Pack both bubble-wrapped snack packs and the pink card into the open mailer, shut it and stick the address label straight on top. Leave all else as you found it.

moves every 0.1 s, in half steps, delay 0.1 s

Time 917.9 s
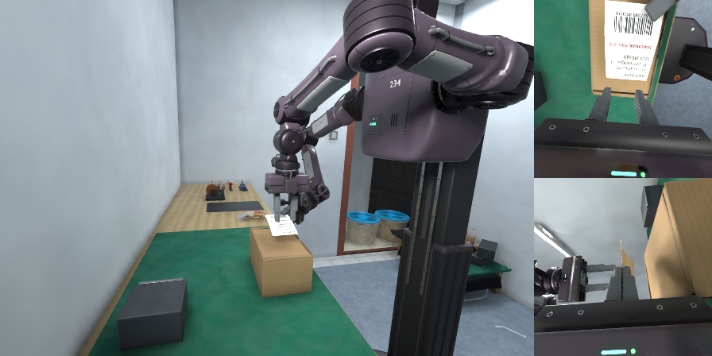C511 R514569436446500416500600500000e549507536 L514562409500600500598500522035e541465346

R502532498 L498546514
R502532498 L498552516
R502528498 L498552514
R504522498 L499546510
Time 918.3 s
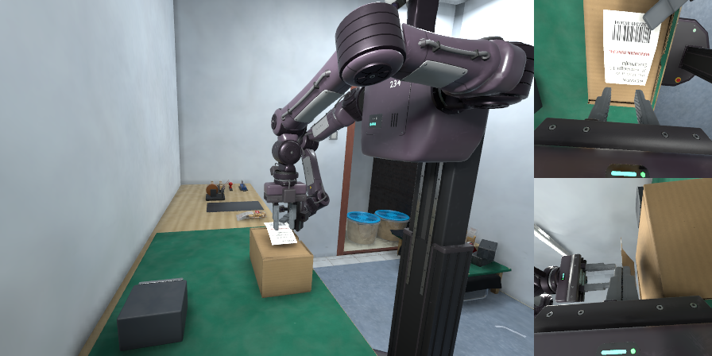C511 R514575436446500416500600500000e549512533 L513571412500600500598500522035e539470350

R502514498 L501540506
R502506498 L502536500
L504530498
L502524498e496510514
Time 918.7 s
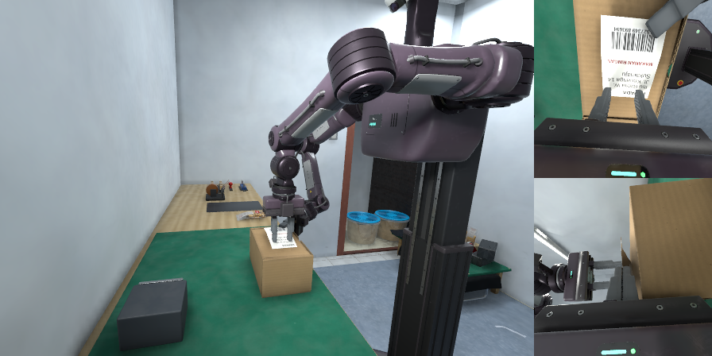C511 R514579436446500416500600500000e549515531 L513581413500600500598500522035e538476353

L502518498
L502508498
hold
hold
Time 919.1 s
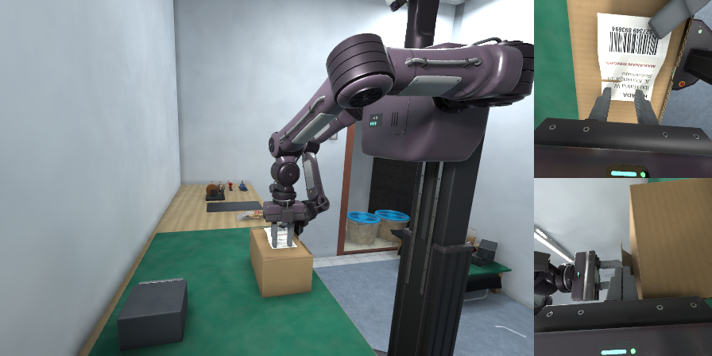C511 R514579436446500416500600500000e549515531 L513584413500600500598500522035e538477354

R502498500500500500513
R502496500
R502494500
R502494500
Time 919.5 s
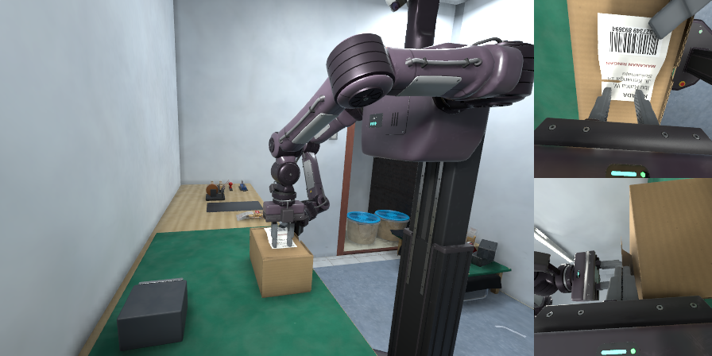C511 R514579436446500416500600500004e549515531 L513584413499600500598501522034e538477354

R502498500
R502496502
R498496514
R494498530
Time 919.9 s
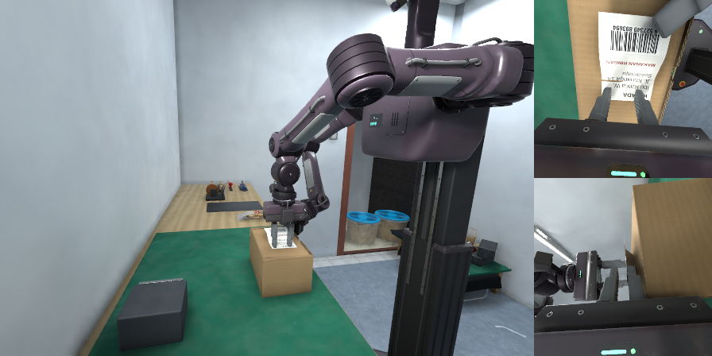C511 R514578436446500416500600500013e549514532 L513584413499600500598501522034e538477354

R495496538
R501488540 L502504498
R517472546 L502492502
R531456556 L501480510
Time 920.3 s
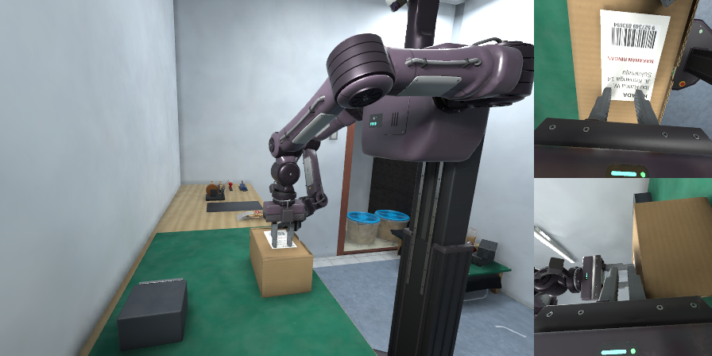C511 R513577443446500416500600500013e551510536 L513584413499600500598501522035e538477354

R541446559 L496482532
R544448556 L494492550
R528468534 L497504540
L498512518
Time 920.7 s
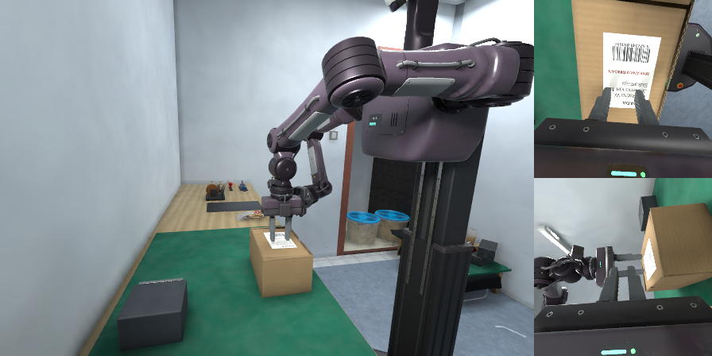C511 R521567457446501416500600500013e558498546 L511581420500600500598500522035e537477360

L498516502
L500514496
L502508496
L504506497
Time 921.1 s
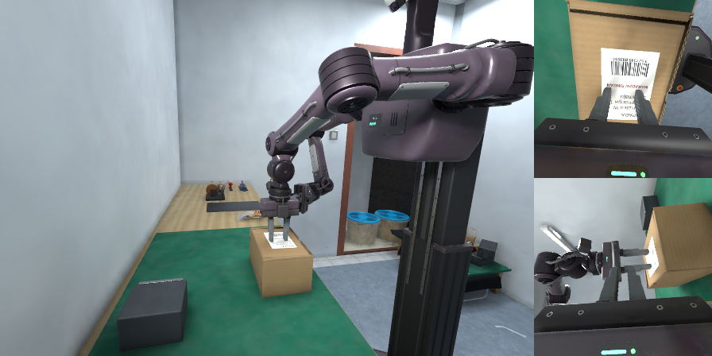C511 R521565458446500416500600500013e558497547 L511584423500600500598500522034e537479363

L502494500
L501480508
L496482532
L492492549
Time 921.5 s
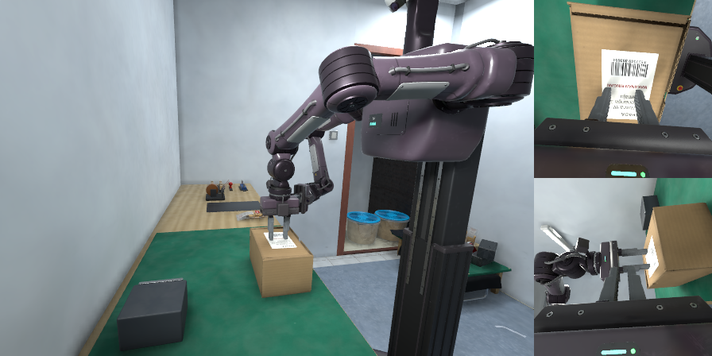C511 R521566458446500416500600500013e558497547 L510582424500600500598500522035e536478363

R504498500 L495504540
L500512518
L502516502
L502514498
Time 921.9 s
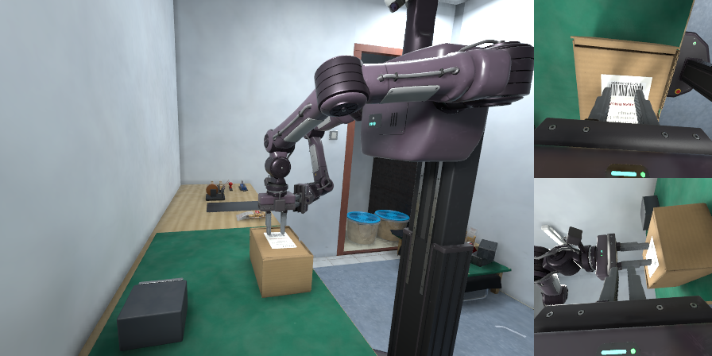C511 R521565459446500416500600500013e558497547 L509582432500600500598500522035e536480371

L502508498e501498510
Le501498508
hold
hold
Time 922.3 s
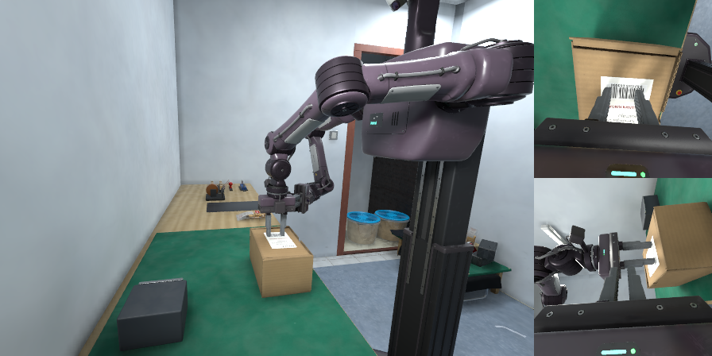C511 R522565458446500416500600500013e558497546 L509584432499600500598501522035e536480372

hold
R500472498500500500540 L505470495500500498540
R502444500500500500540 L507434489500500498540
R504432498500500500540 L520422472500500500540
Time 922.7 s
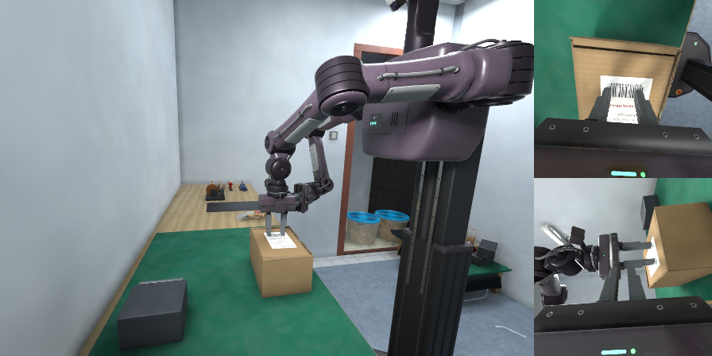C511 R521563458446500416500600500013e559495547 L509582432500600500598500522035e536479371

R506432497500500500540 L536428452500500500540
R504428497500500502540 L542434435500500500540e510444431
R502430498500498502540 L547440425500500500532e519432430
R502458498500498500539 L550442423500500498500e525446424
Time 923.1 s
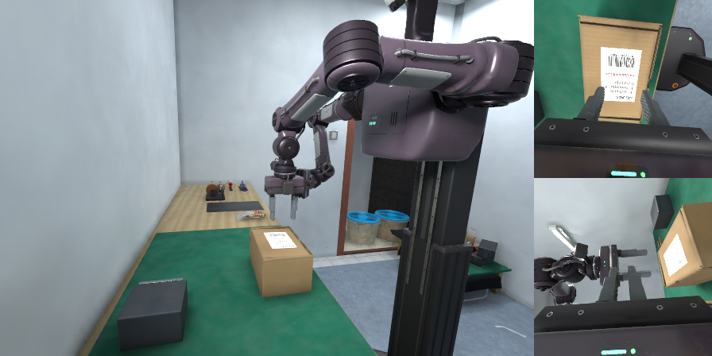C511 R521548458446500416500600500021e567482553 L515565423499600500598501522062e537468358

L547446429e529462427
R500498500 L529468457
L510490485
hold
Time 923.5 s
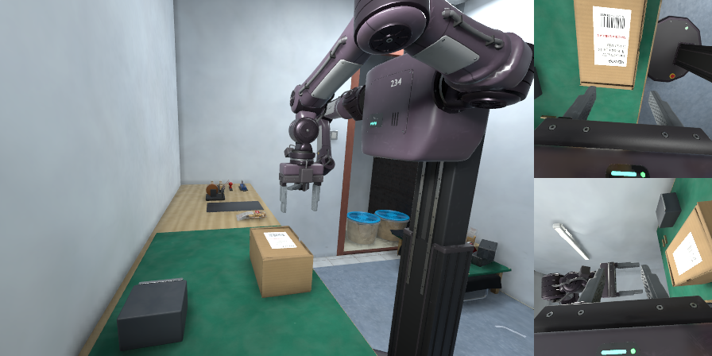C511 R522543458447500416500600500054e570477554 L524555409500600500598500522079e543458343

hold
hold
hold
hold
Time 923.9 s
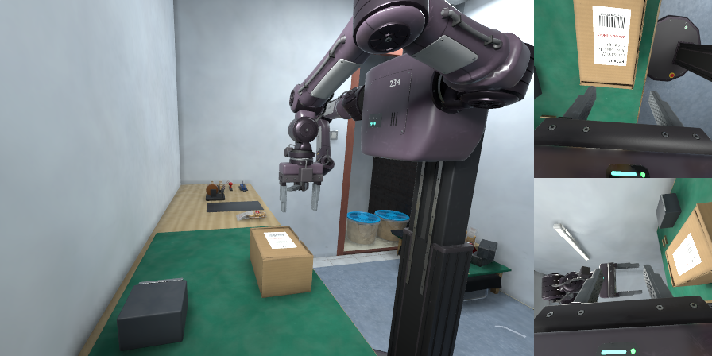C511 R521543459446500416500600500060e570477554 L524555409500600500598500522079e543458343

hold
hold
hold
hold
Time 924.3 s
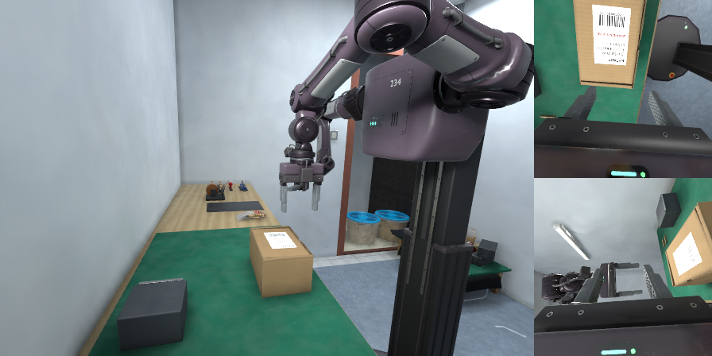C511 R521543458446500416500600500060e570477554 L524555409500600500598500522079e543458343

hold
hold
hold
hold
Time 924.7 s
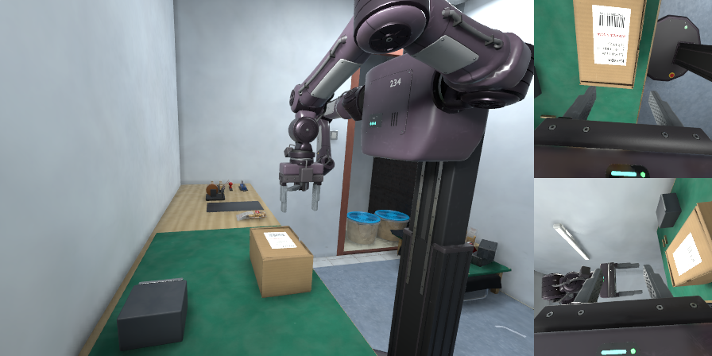C511 R521543459446500416500600500060e570477554 L524555409500600500598500522079e543458343

hold
hold
hold
hold
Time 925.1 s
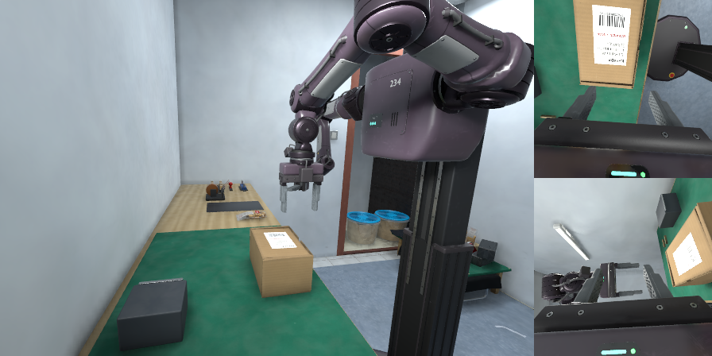C511 R521543459446500416500600500060e570477554 L524555409500600500598500522079e543458343

done
